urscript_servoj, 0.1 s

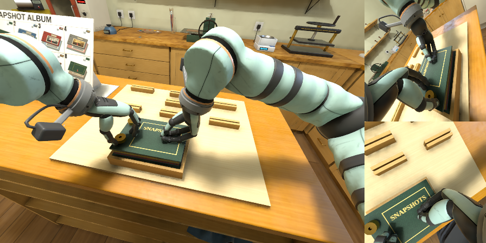R joints 103 55 -54 111 -114 111 -36, 491 -30 78, 12 78 -62, -9 -61 -79, 0, tips 14 34 104, 20 41 105, 5 37 103. L joints 111 70 -68 117 117 -70 36, 503 68 79, 0 0 -100, -52 85 0, 32, tips 16 -15 105, 20 -60 105, 5 -60 105. Torso joints 111. Base. Head -10 23. Camera 252 -16 336, 73 -16 -66, -17 -98 6
servoj([1.8019, 0.9647, -0.9376, 1.9454, -1.9888, 1.9451, -0.6300]) # right
rq_move(255) # right
set_thumb([0.014, 0.034, 0.104]) # right
set_index([0.020, 0.041, 0.105]) # right
set_middle([0.005, 0.037, 0.103]) # right
servoj([1.9311, 1.2192, -1.1838, 2.0365, 2.0451, -1.2181, 0.6362]) # left
rq_move(153) # left
set_thumb([0.016, -0.015, 0.105]) # left
set_index([0.020, -0.060, 0.105]) # left
set_middle([0.005, -0.060, 0.105]) # left
set_torso([0.111])
set_base([0.000, 0.000, 0.0000])
set_head([-0.1757, 0.4029])

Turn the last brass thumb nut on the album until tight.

servoj([1.7940, 0.9670, -0.9349, 1.9470, -1.9878, 1.9389, -0.6310]) # right
set_thumb([0.013, 0.038, 0.103]) # right
set_index([0.019, 0.039, 0.104]) # right
set_middle([0.005, 0.040, 0.104]) # right
servoj([1.9157, 1.2238, -1.1772, 2.0025, 2.0588, -1.2208, 0.5884]) # left
rq_move(162) # left
set_thumb([0.012, -0.018, 0.104]) # left
set_index([0.020, -0.061, 0.105]) # left
set_base([0.000, 0.000, -0.0004])
set_head([-0.1746, 0.4030])
